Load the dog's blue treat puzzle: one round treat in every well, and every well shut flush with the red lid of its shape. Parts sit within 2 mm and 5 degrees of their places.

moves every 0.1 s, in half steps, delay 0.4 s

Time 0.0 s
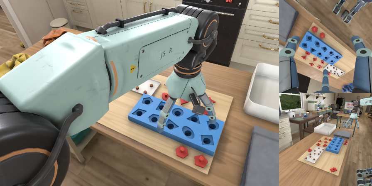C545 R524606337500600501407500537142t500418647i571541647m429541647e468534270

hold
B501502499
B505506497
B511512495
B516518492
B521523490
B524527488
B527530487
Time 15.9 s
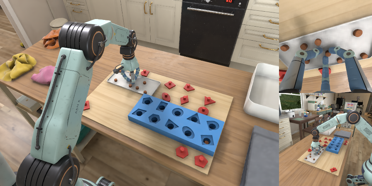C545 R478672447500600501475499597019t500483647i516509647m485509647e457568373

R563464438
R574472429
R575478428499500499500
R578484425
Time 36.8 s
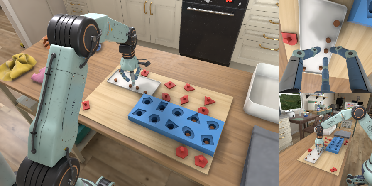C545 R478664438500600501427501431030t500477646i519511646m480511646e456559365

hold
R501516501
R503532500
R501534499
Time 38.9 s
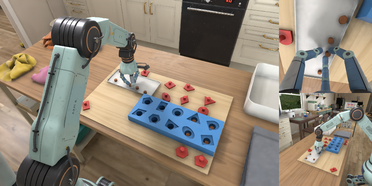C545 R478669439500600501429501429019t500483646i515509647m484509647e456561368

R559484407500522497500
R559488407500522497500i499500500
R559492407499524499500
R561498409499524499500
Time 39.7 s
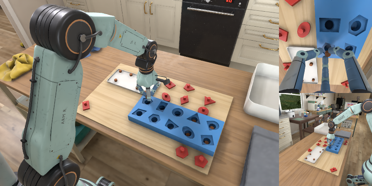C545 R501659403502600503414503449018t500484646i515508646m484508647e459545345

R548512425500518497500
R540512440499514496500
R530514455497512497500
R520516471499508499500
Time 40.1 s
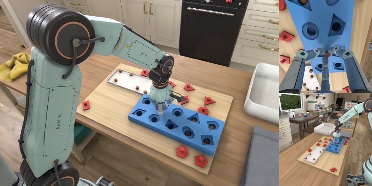C545 R515660382503600503406504465018t500484646i515508647m484508647e461542337

R509512486
hold
hold
hold
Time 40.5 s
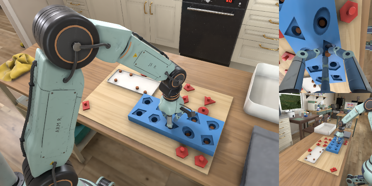C545 R523663370505600502403505475018t500484646i515508647m484508647e464542334

R500500500
Rt500498500i500501500m500501500
Rt500495500i503502500m498502500
Rt500493500i505503500m496503500
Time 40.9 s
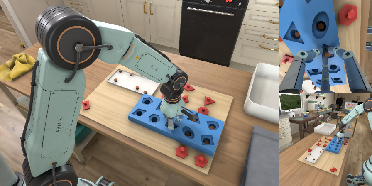C545 R524664369505600502403506476018t500484646i515508647m484508647e465543334

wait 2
R499498501
R494490514500498500500
R484480530500494500500
R470478554499490501500
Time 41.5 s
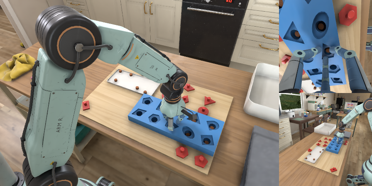C545 R524664369505600502403506476028t500478646i519511647m481511646e465543334

R460480573499488501500
R456486582500484503500
R454492584500482503500
R453494585500482503500
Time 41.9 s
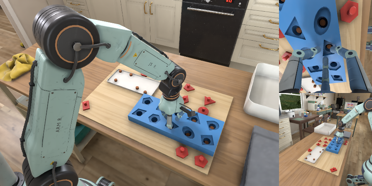C545 R522662372505600502404506474030t500477646i520511647m480511647e464542334

R453496585500482503500
R454500584500484503500
R453502585501482501500
R454504584501482501500
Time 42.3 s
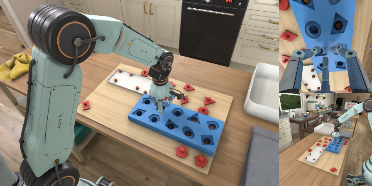C545 R512658389504600501407504463030t500477646i520512647m480511647e461543339

R454506584500482503500
R454508584500484503500
R456512580503484503500
R462516569503486503500
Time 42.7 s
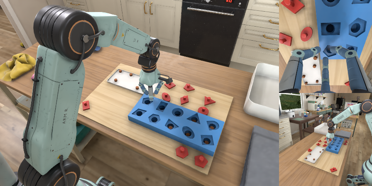C545 R502658408502600501413503451030t500477646i520512647m480511647e460547347

R471520555501490501500
R479522537501492501500
R489522521501494501500
R495514510
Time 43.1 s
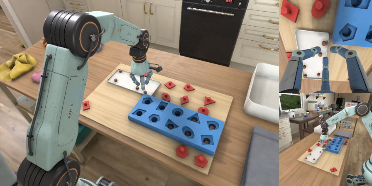C545 R491660426501600501420501440030t500477646i520512647m480511647e459553357

hold
hold
hold
R500500500
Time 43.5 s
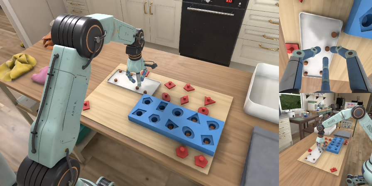C545 R486664435500600501424500435030t500477646i520512647m480511647e459558364

R500502500
R500516500
R500532500
R500532500
R499524499
hold
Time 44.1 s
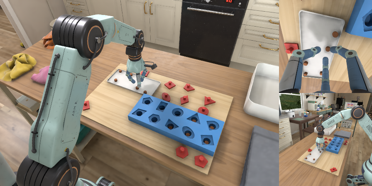C545 R486665435500600501424501435030t500477646i520512647m480511647e459559364

hold
R501500501
hold
Rt500504500i496497500m504497500
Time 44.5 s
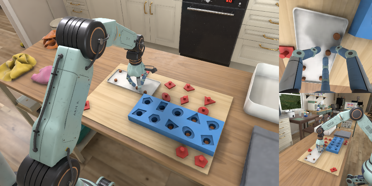C545 R486671435499600501424500435030t500477646i520512647m480511647e460561366

R500502500
R500504500t500504500i496498500m504497500
Rt500504500i496498500m504498500
Rt500501500i498499499m502499499
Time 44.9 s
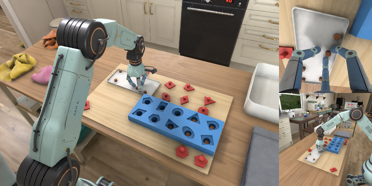C545 R486672435500600501424501435030t500477646i520512647m480511647e460561366

hold
R501498499
R508484491
R517466480m501500500
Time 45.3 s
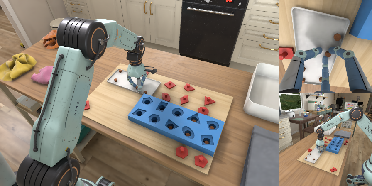C545 R486672435500600501424501435020t500482646i516509647m485508647e460561366

R536458460499506499500i499500500
R556460439499516499500
R567466427499524499500
R568474423499532499500
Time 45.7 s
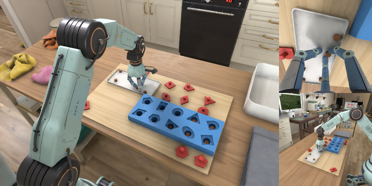C545 R487671434500600501424501435019t500482646i515508646m485508646e460561365

R570480425500538497500
R570484425500540497500
R571490423500542497500
R573494422500542497500
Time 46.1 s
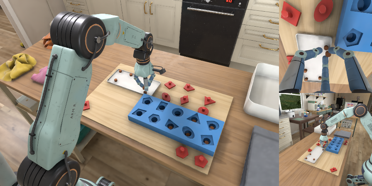C545 R498662423501600501418501443019t500482646i516508646m485508646e462554357

R570498422497540497500
R567502425497538497500
R558512435500534497500
R547518450500528497500
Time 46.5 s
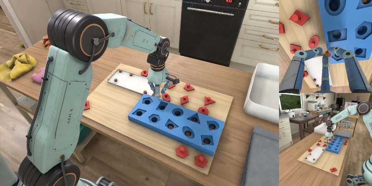C545 R514659406502600502405503470019t500482646i516508646m485508646e465549348

R532522466500520497500
R518522481500514497500
R506514492
R501506499
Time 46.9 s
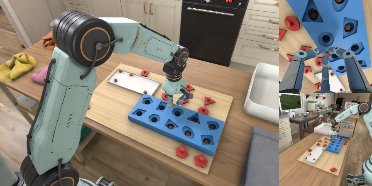C545 R528659390504600501400504499019t500482646i516508646m485508646e470549343

hold
hold
hold
Rt500499500i500501500m500501500
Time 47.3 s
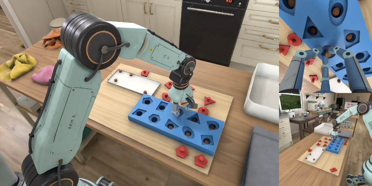C545 R533664385505600501401505510019t500482646i516508646m485508646e473550342

Rt500497500i503502500m497502500
Rt500496500i504503500m496503500
Rt500496500m496503500
hold
R499498501
R487490512500496500500
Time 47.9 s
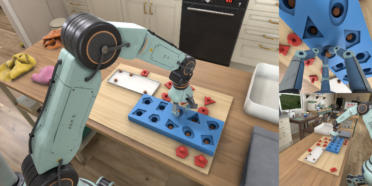C545 R533664385505600501401505510021t500481646i516509646m484509646e473550342

R472484525499492501500
R451484541499488501500
R434488559500484503500
R425490567500482503500
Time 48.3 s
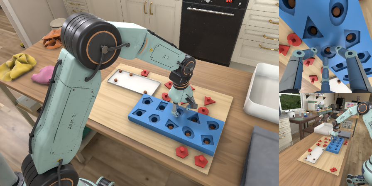C545 R533664385505600501401505510030t500477646i519511646m480512647e473550342

R425494567499480501500
R425498567500480503500
R428498567500480503500
R428500567501478501500
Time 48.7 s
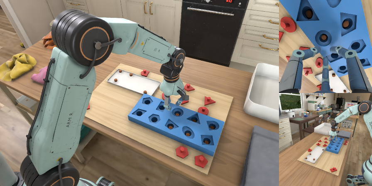C545 R523660394505600500400505501030t500477646i520511646m480512647e468548344

R425502567501478501500
R425502567500480503500
R427502568500480503500
R425504567500478503500
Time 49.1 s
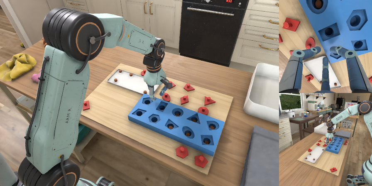C545 R506659408504600500401504486030t500477646i520511646m480512647e462549349

R425504567501478504500
R427506565503480503500
R427506565501480501500
R427508565500480503500
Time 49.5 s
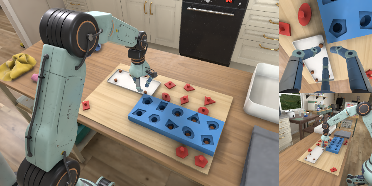C545 R490660423503600500405503470030t500477646i520511646m480512647e458551355

R430510565501480501500
R440512556501484501500
R451510544501486501500
R464512532501490501500
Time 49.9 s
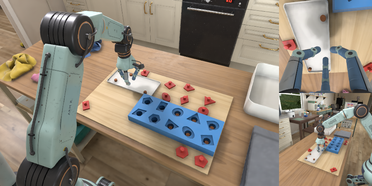C545 R473661438501600501411501455030t500477646i520511646m480512647e453556363

R475512523501494501500
R488508511
hold
R500500500
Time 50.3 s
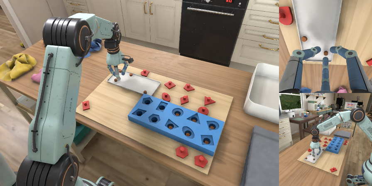C545 R459663450500600500417500444030t500477646i520511646m480512647e448563371

hold
R500502500
R500516500
R500532500
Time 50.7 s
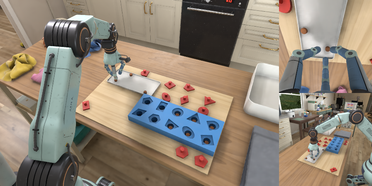C545 R456665453500600501419500442030t500477646i520511646m480512647e447565374

R500532500
R500522500
R500512500
hold
hold
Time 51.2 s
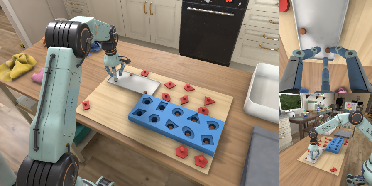C545 R456668453500600501419500442030t500477646i520511646m480512647e447566375

hold
Rt500504500i496498500m504497500
R501502499
Rt500504500i496497500m504497500
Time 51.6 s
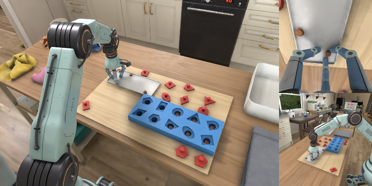C545 R456672453500600501419500442030t500477646i520511646m480512647e447568376

Rt500504500i496498500m504498500
Rt500501500i499499499m502499499
R501496499i499499499
R506484489
R516472475i499500500
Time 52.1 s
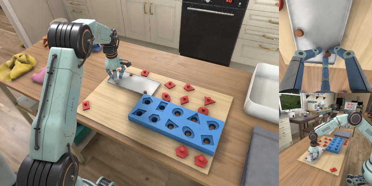C545 R456672453500600501419500442021t500481646i516509647m484509647e448568376

R531466454m501500500
R546468432500502500500
R553474421500504500500
R554482420499506499500
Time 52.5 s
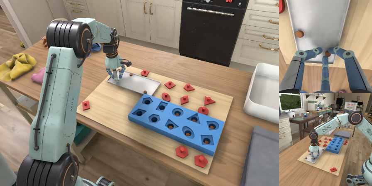C545 R457669451500600501419500442019t500482646i515508646m485508646e448566375

R556486418499508499500
R556488418500508497500
R556490418500508497500
R554492417499508499500
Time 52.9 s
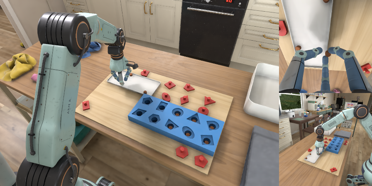C545 R467663436500600502418501443019t500482646i515508646m485508646e451556364

R554494417499508499500
R556496418500508497500
R557498417500508497500
R557500417499508499500
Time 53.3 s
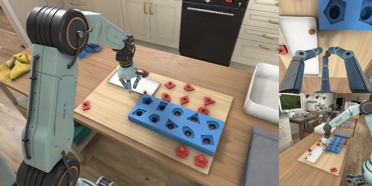C545 R480661418501600503414502449019t500482646i515508646m485508646e453548352

R554502417499508499500
R553506421500508497500
R546508432500506497500
R537510445499506499500
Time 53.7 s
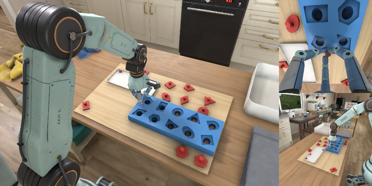C545 R492660400503600503411504454019t500482646i515508646m485508646e455542342

R526512460
R517514474499502499500
R509508486
hold
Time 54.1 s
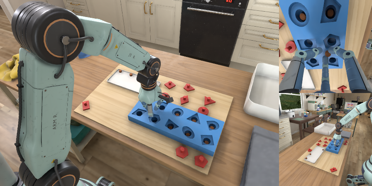C545 R504662384504600504409505459019t500482646i515508646m485508646e456540336

R500500500
hold
hold
Rt500499500i500501500m500501500
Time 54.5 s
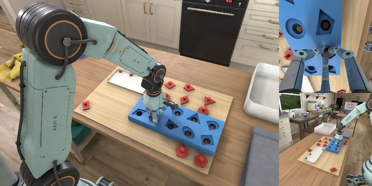C545 R507664379504600503408505460019t500482646i515508646m485508646e458540335

Rt500497500i503502500m497502500
Rt500496500i504503500m496503500
Ri504502500m496503500
Rt500498500
R500498503
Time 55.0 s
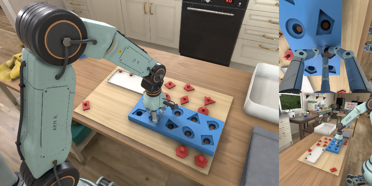C545 R507664379505600503408505460020t500481646i516509647m485509646e458540335

R493490519500502500500
R485482537500504500500
R475482565500504500500
R468486590500506503500
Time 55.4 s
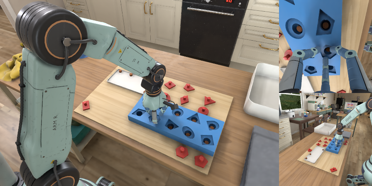C545 R507664379505600503408505460029t500477646i520511647m480512646e458540335

R462492601500506503500
R463496603500508503500
R461498604500508503500
R463500603501508501500
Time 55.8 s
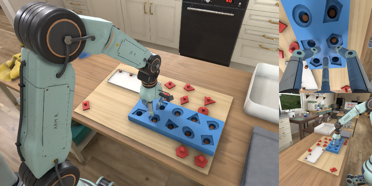C545 R503660390504600503407505463030t500477646i520511647m480512646e457541337

R462502601501508501500
R462504601501508501500
R463506603501508501500
R463506603500508503500
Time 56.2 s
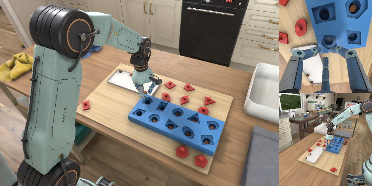C545 R494659413503600501405503468030t500477646i520511647m480512646e458546347

R463508600501508504500
R463510597503506503500
R467512586501506501500
R475514571
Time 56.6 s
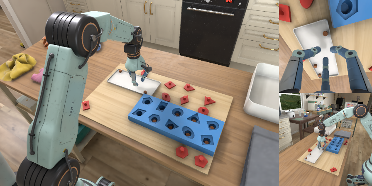C545 R485660435502600501403502474030t500477646i520511647m480512646e458555360

R481514551501504501500
R488514532
R495508515
hold
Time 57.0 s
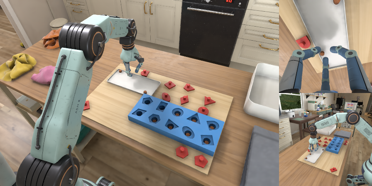C545 R477662455500600500402500479030t500477646i520511647m480512646e456568374

R500500500
hold
R500502500t500504500i496498500m504497500
R500514500
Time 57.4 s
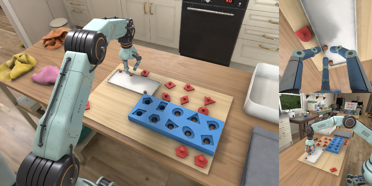C545 R475664461499600501402499480030t500477646i520511647m480512646e455576380

R500526500t500504500i496498500
R500526500t500503499i496498498m504498498
R501520499t500511495i486492493m514492493
R496510490t500503499i495497498m504498498
R491504481t500508497i490494495m510494495
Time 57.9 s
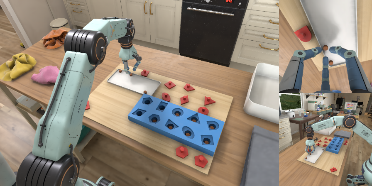C545 R475666461499600501402499480024t500480646i518510647m483510647e455576380

R490498477t500497502i503502502m497501502
R492498475t500504499i495497498m505497498
R493500483t500494503i507505504m493505504
R495498491
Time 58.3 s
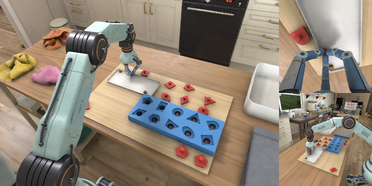C545 R475670460499600501402499480005t500488643i508505643m492505642e456577380

R499488499
R501478499
R511480506
R518486511
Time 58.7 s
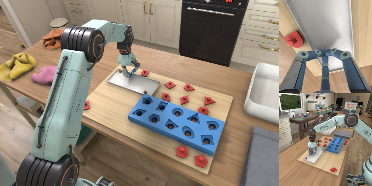C545 R473670455499600501402500481003t500488644i508504643m492504643e455572377

R514490509
R504492504
R500496500
hold
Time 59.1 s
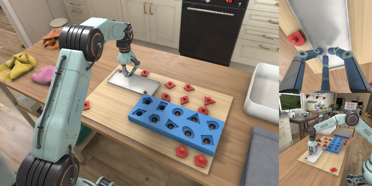C545 R474666456499600501402500480017t500483646i514508646m486508646e455571376

hold
Rt500494500i506503500m494503500
hold
hold
